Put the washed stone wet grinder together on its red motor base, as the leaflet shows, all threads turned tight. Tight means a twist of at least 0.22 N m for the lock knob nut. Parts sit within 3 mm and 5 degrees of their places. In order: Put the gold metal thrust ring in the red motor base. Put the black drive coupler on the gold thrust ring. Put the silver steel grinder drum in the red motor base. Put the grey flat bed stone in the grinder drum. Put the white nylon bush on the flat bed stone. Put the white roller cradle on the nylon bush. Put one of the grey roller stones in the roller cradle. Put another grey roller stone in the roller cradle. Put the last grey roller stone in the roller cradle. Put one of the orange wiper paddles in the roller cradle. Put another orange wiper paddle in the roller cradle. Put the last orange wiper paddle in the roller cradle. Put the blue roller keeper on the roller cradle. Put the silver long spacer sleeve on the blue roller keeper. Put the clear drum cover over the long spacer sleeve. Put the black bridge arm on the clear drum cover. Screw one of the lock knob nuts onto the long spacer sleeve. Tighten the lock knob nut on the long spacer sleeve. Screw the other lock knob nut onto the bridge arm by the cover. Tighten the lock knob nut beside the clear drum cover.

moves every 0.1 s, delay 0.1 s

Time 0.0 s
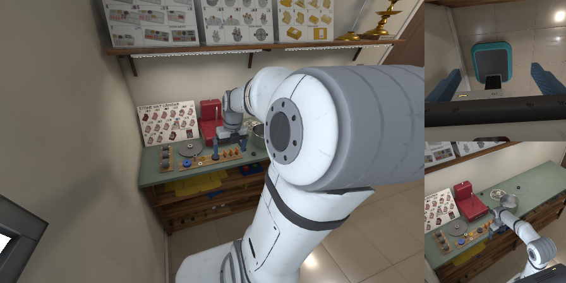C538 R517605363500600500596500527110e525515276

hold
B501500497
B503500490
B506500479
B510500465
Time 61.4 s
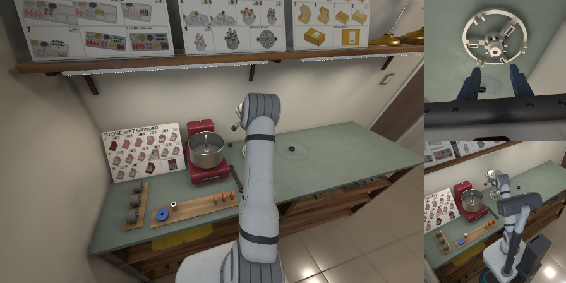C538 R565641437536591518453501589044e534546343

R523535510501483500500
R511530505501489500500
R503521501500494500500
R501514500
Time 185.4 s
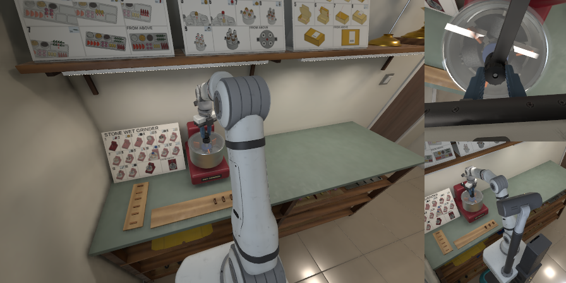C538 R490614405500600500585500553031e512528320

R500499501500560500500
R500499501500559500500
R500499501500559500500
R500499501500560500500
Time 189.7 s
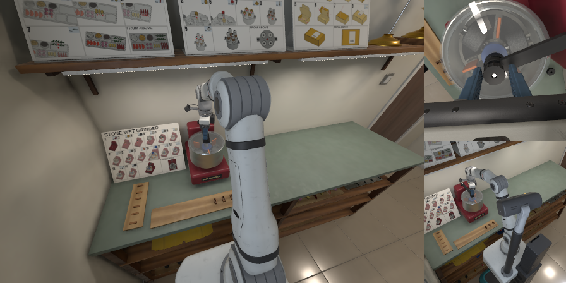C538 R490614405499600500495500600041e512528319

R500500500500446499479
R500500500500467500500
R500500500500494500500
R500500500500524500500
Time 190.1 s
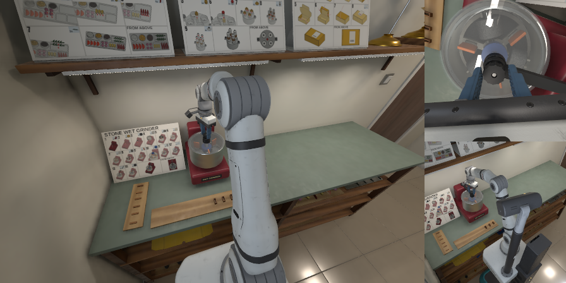C538 R490613405500600500438500579035e512528319

R499500501500547500500
R499500501500557500500
R499500502500560500500
R499500502500560500500
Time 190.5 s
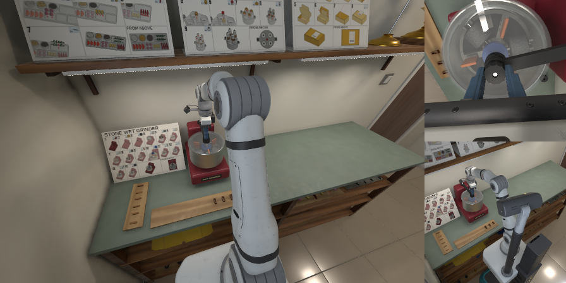C538 R490613405500600500502500600030e512528320

R499500502500560500500
R499500502500560500500
R499500502501560500500
R500500502501559500500
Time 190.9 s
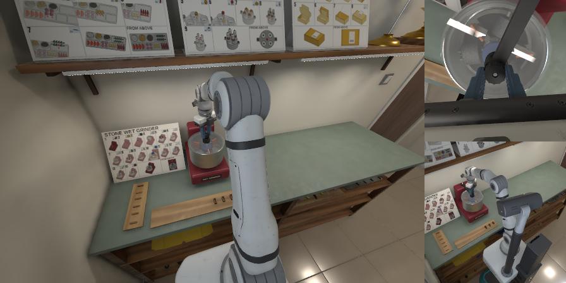C538 R490614405500600500579500561030e512528320

R500500502500559500500
R500500502500560500500
R500500502501560500500
R500500502501560500500
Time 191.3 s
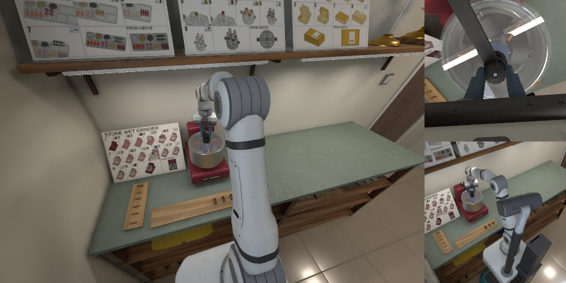C538 R490614405500600500598500478030e512528320

R500500502500560500500
R500500502500560500500
R500500501500560500500
R500500501500560500500
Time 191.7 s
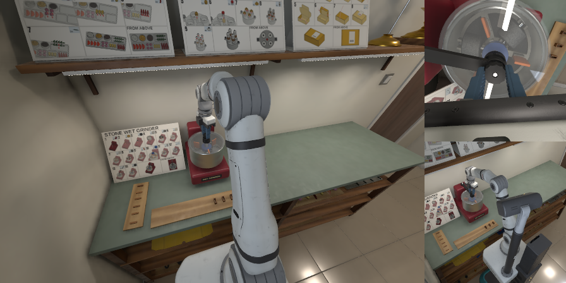C538 R490614405500600500544500410030e512528320

R500500501500559500500
R500500501500559500500
R500500501500560500500
R500500501500560500500
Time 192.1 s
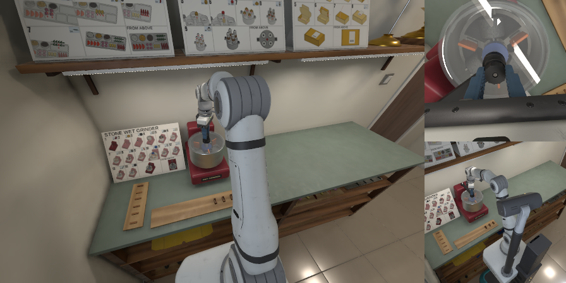C538 R490614405500600500459500409030e512528320

R500500501500556500500
R500500501500535500500
R500500501500513500500
hold
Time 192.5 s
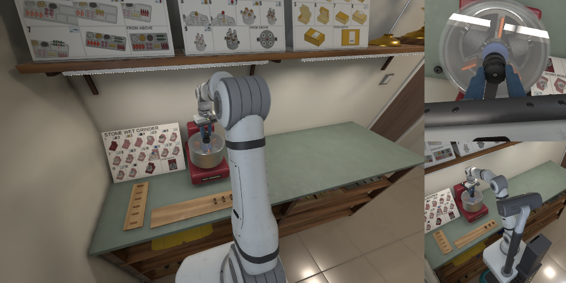C538 R490614405500600500413500451030e512528320

hold
R500500501500499500510
R500500501500493500500
R500500501500473500500
R500500500499453500500
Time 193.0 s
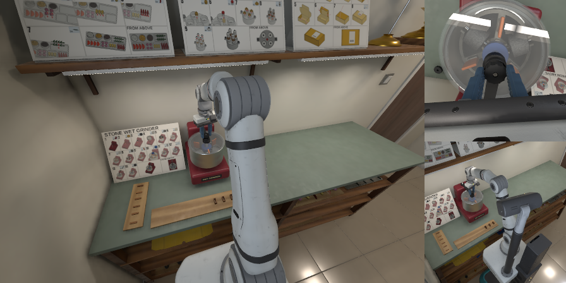C538 R490614405500600500415500448038e512528320

R500500499500443500500
R501500500500441500500
R501499500500441500500
R500500500500442500500
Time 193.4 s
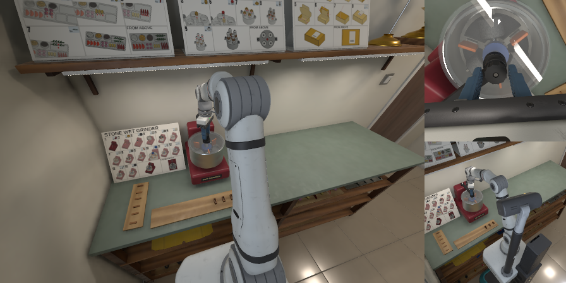C538 R490614405500600500476500403040e512528320

R500500500500442500500
R500500500500441500500
R500500500500441500500
R500500500500441500500
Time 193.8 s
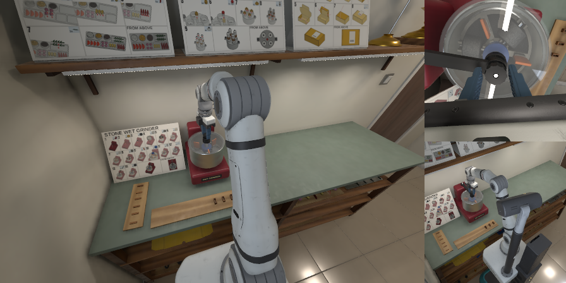C538 R490614406500600500560500420040e512528320

R500500500500441499500
R500500500500441499500
R499500500499441500500
R500499500499442500500
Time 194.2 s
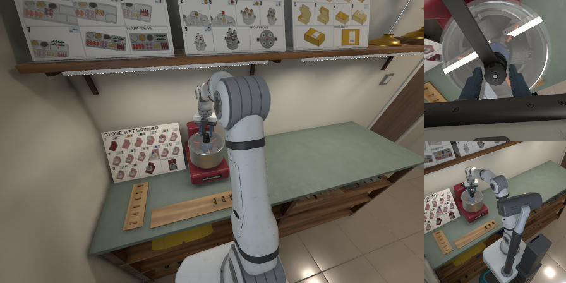C538 R490614406500600501600500496040e512528320

R500499500500442500500
R500499500501441500500
R499500500500441500500
R500500500500441500500
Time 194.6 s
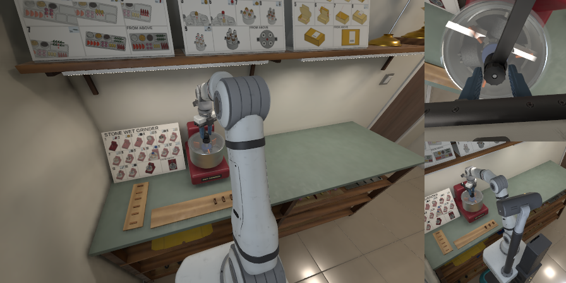C538 R490614406500600500567500575040e512528320

R500500500500441500500
R500499499500442500500
R500500499500442500500
R500500500501445500480
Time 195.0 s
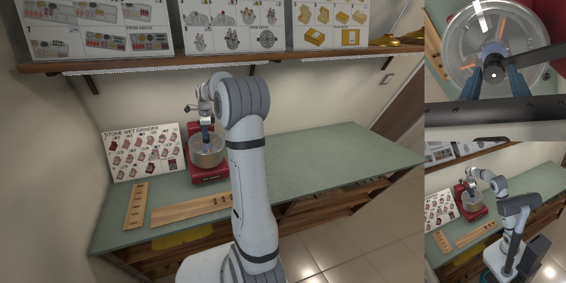C538 R490614406500600500485500599040e512528320

R500500500501466500500
R500499499500494500500
R499500501500525500500
R499500501500547500500
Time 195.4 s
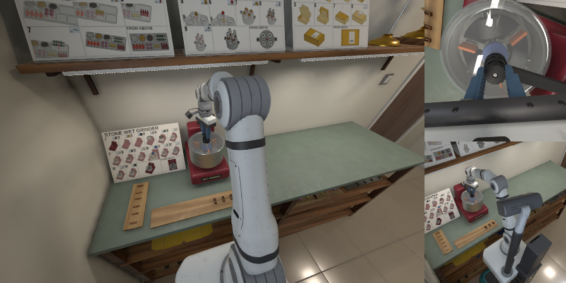C538 R490614405500600500440500580029e512528320

R499500502500558500500
R499500502500560500500
R499500502500560500500
R499500502500560500500
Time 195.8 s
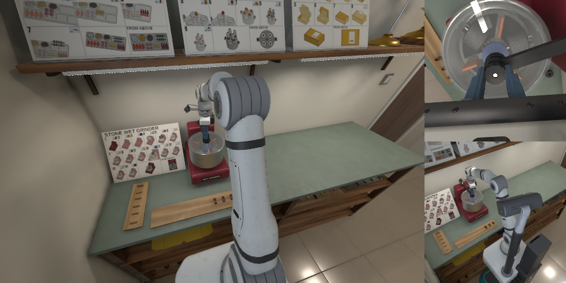C538 R490614405500600500513500599029e512528320

R500500502500560500500
R500500502500560500500
R500500502500560500500
R500500502500560500500
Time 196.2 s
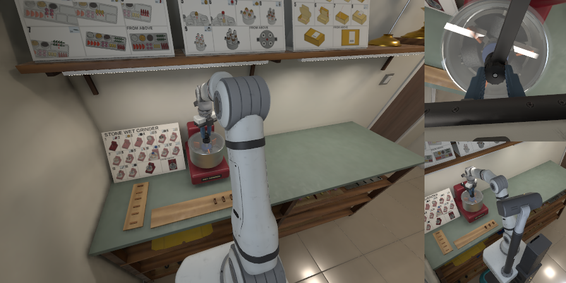C538 R490614405500600500585500553029e512528320

R500500502500561500500
R500500502500561500500
R500500502500560500500
R500500502500560500500
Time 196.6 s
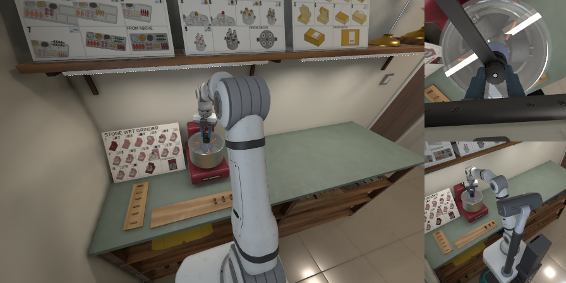C538 R490614405500600500595500468029e512528320

R500500501500560500500
R500500501500560500500
R500500501500561500500
R500500500500498500500
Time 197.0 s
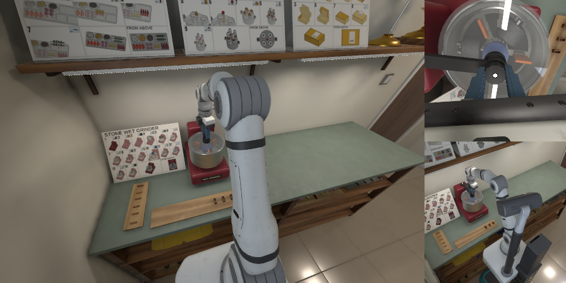C538 R490614405500600500536500407029e512528320

R500500500500472500500
hold
hold
hold
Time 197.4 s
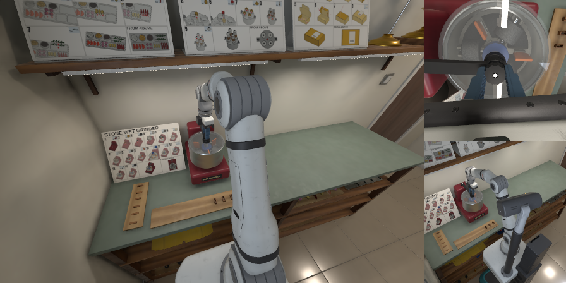C538 R490614405500600500537500407029e512528319

R500500500500515500500
R501500501500527500500
R501500501500521500500
hold
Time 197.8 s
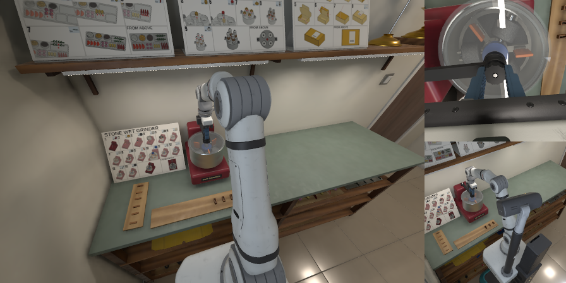C538 R490614405500600500519500402029e512528320

hold
hold
R501500500500516500500
R501500500500528500500
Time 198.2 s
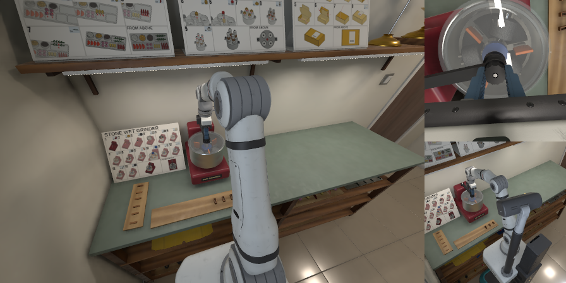C538 R490614405500600500512500401029e513528320

R501500500499522500500
hold
hold
hold
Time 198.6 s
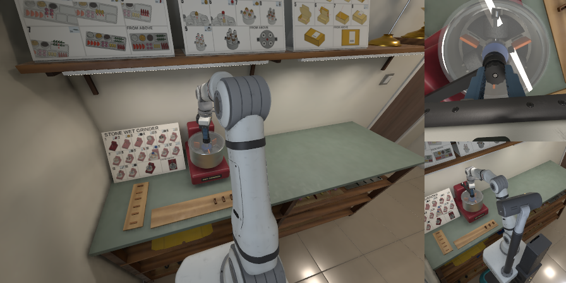C538 R490614405500600500486500401029e513528320

R501500500500501500512
hold
hold
hold
hold
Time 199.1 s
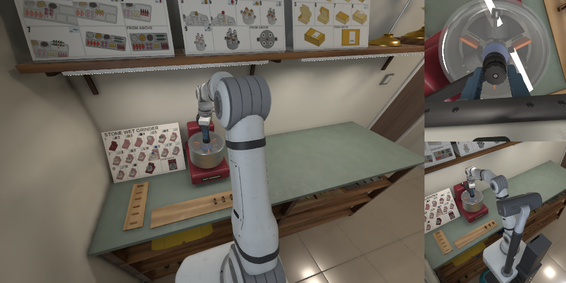C538 R490614405500600500485500401041e512528319

hold
R500499500
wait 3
R500492500
R500484500
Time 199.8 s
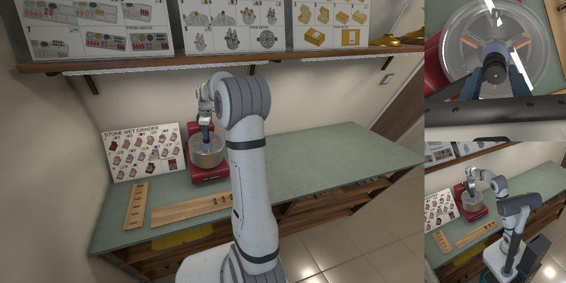C538 R490614405500600500485500401041e513528319

R503475501500498500500
R509473504500495498503
R525489512500489495500
R540509520499481493500
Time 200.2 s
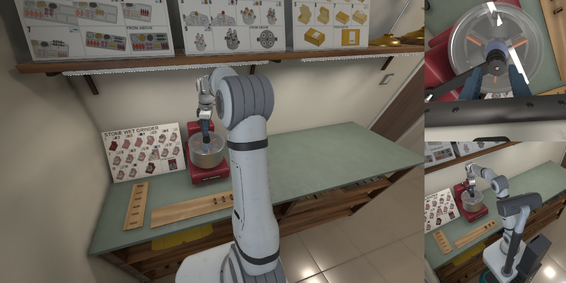C538 R492605406501600500488500401041e513527318

R546521530500475491500
R544522536502471489500
R538520539503469488500
R533517543504469489500
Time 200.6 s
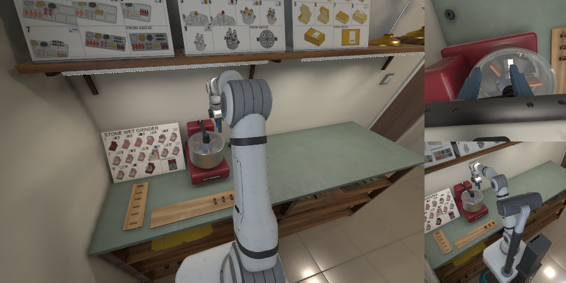C538 R510611418513599503523500403044e516532326

R528516547506469490500
R525515549507469490500
R523514551508470491500
R522514553509471492500
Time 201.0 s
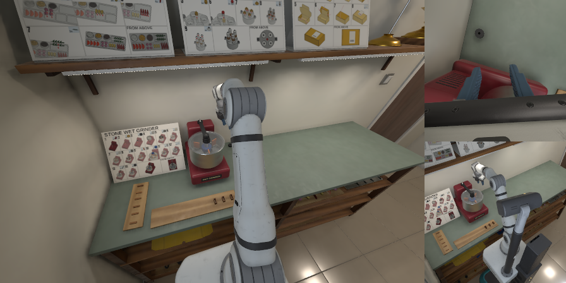C538 R523618437523595519564500423044e518540337

R520515549509475494500
R517518541507480496500
R510525526505488498500
R504533512503494499500
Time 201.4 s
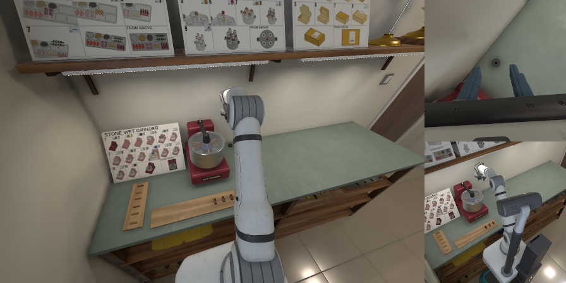C538 R532625458521590537588499452044e522549346

R500538503
R500538500501499500500
R500539500
R500538500
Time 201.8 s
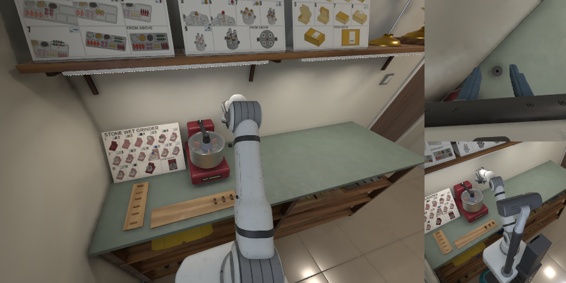C538 R533641461520589540590500457044e523555351

R499538499
R499537499
R500533500
R500528499
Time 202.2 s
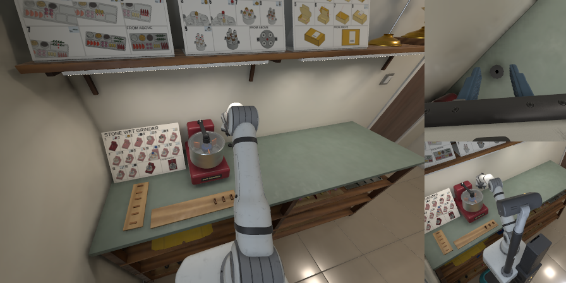C538 R533657461520589541590500457044e523561355

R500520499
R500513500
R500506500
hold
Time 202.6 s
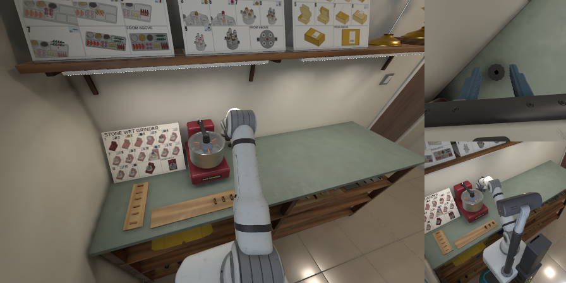C538 R533667461520589541590500457044e523566358

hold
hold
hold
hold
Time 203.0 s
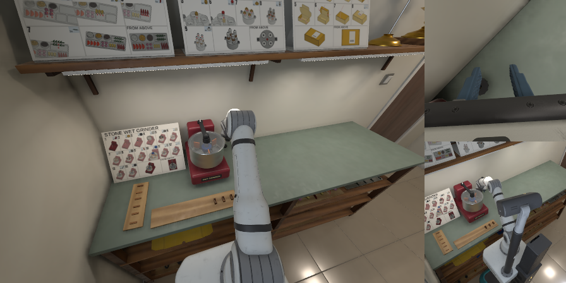C538 R533667461520589541590500457044e523566358

hold
R497498499500496500500
R494497499500490500500
R491496499500485500500
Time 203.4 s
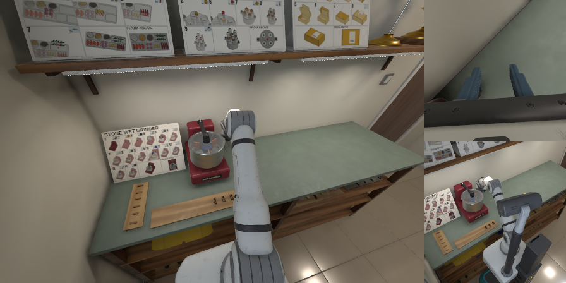C538 R532667461519589541591500459044e523565358

R490496498500481500500
R489496498501477500500
R489495499501475500500
R490496498500475500500
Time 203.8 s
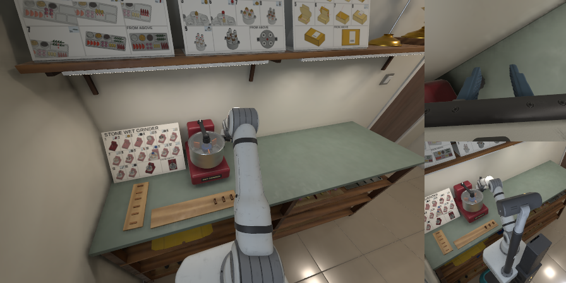C538 R528665460507589545599500486044e525562356

R491496498500475500500
R490496498500474500500
R489496499500474500500
R488497498500473500500
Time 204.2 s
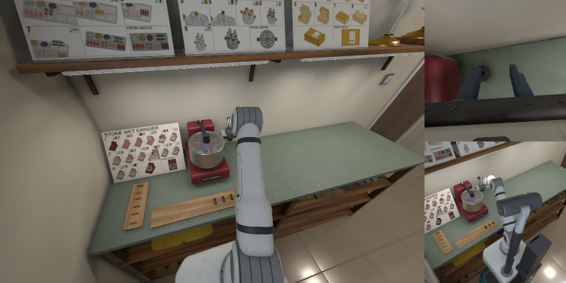C538 R523664460490589545597500523044e527561356

R487499497500472500500
R488503498500473500500
R491507498500477500500
R495509499500486500500
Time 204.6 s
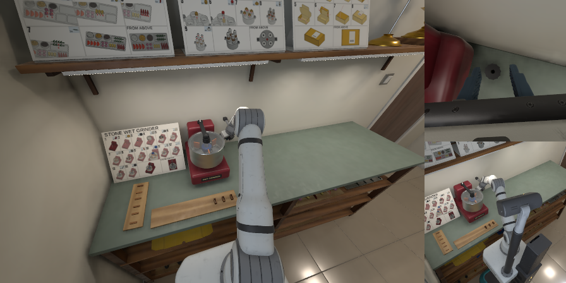C538 R518664459473589537580500560044e530564358

R498509499500494500500
hold
R501502500
R501500500
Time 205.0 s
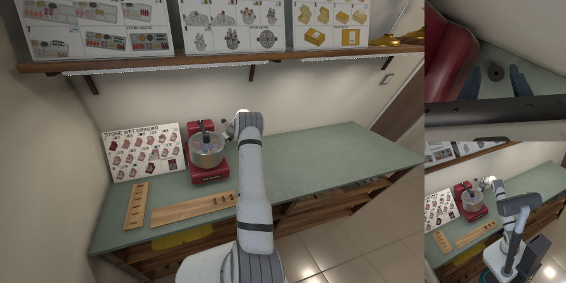C538 R517667458468589533571500570044e530568359

hold
R500500500
R500505499
R499511499
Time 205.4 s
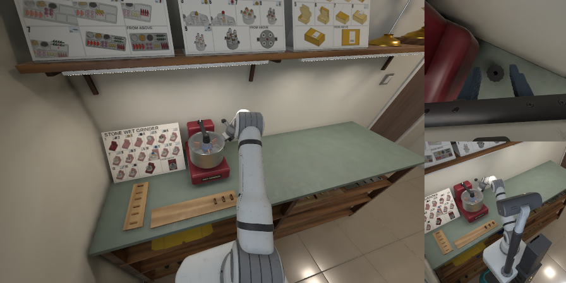C538 R517667459468589533571499570044e531568359

R499517500499500500500
R499519500
R500516500
R500511499
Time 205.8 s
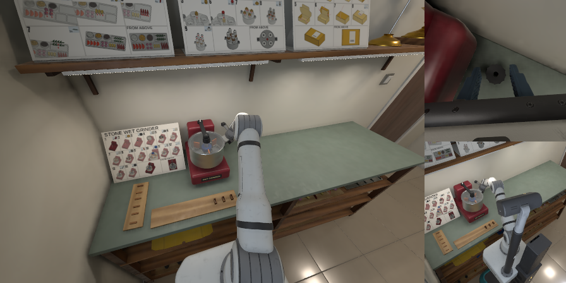C538 R516675458468589532571500570044e530572361

R501506499
R500503500
R500501500
hold
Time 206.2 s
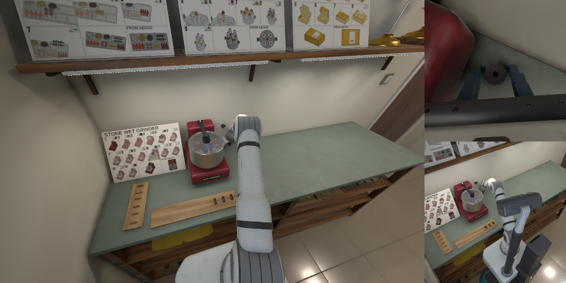C538 R516677458468589532571500570044e531574362

R500500500500501500475
hold
R500500500500500500500
hold
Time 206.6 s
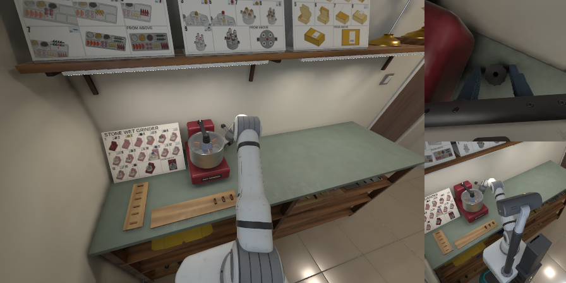C538 R516677458469589532572500569038e530574362

hold
hold
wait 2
R500493500
R500486500
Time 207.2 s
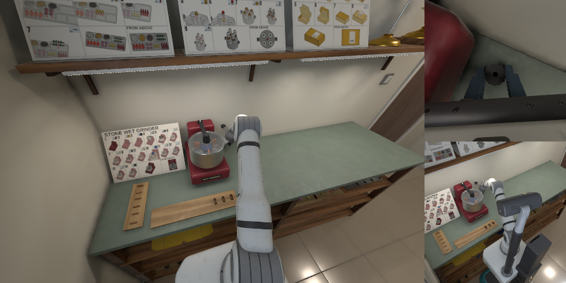C538 R516677458469589532572500570030e531574362

R500478500
R500472500
R500466499
R500462500
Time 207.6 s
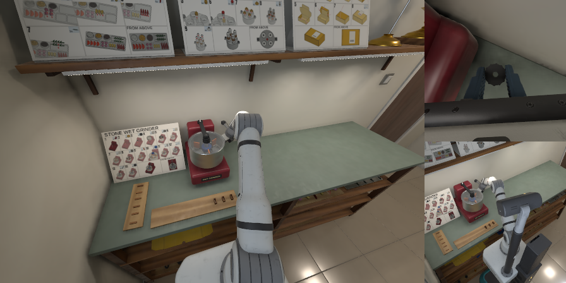C538 R516669458469589532572500570030e530569360

R500460500
R500459500
R500456500
R500453499500499500500
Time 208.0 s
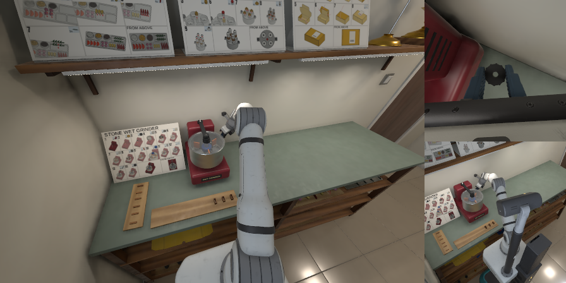C538 R516652458469589532572500570030e530561355

R499449498500495500500
R496446495500491500500
R489446486500485500500
R481449474500481500500
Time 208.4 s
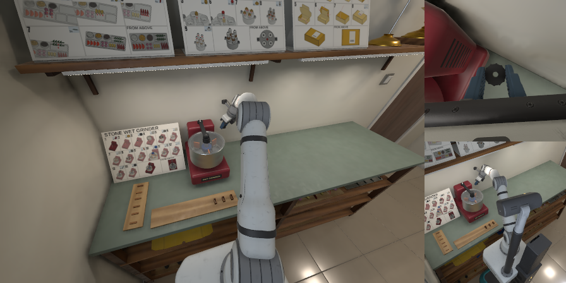C538 R516630457467589530567500574030e530554350

R470459463500478500500
R461471459499477500500
R453479471499478500500
R450482488499480501500
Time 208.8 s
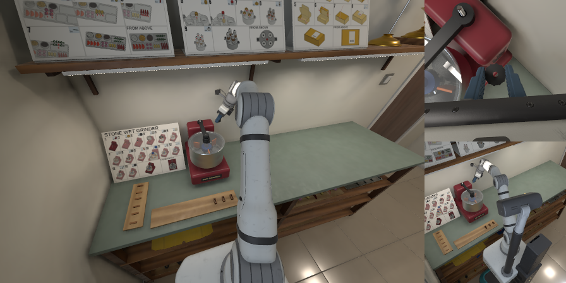C538 R504612443459589519541499591030e526543341

R453485504499483501500
R460489514500486501500
R469495515500490501500
R477501512500494500500
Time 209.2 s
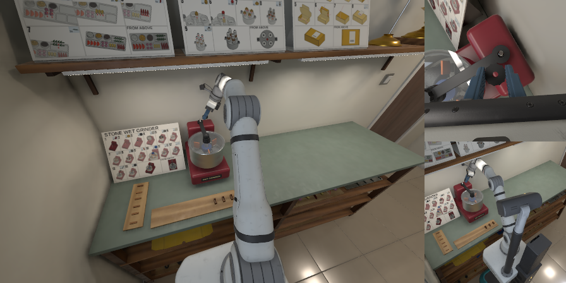C538 R484605443456589507516500599030e519549346

R487505507501497500500
R494507503501498501500
R499504500
R501501500500500500500
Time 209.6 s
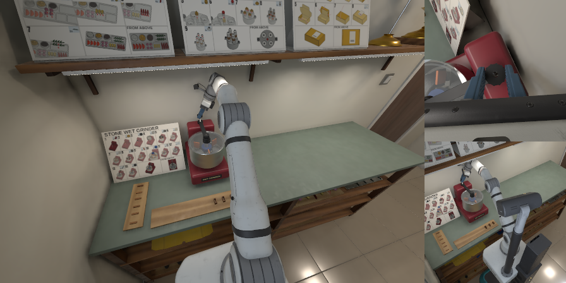C538 R478607446455589504509500600030e515556352

hold
hold
hold
R499502500
R499504500
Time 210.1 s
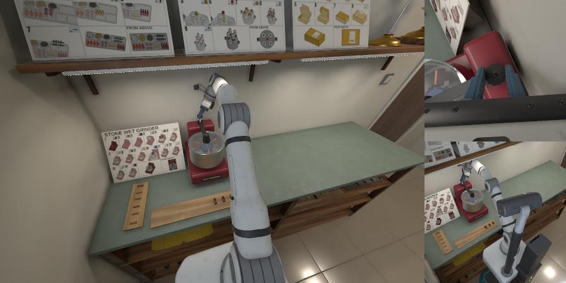C538 R478607446455589504509500600030e515556352

R500505499
R500505499
R500504499
R500504500
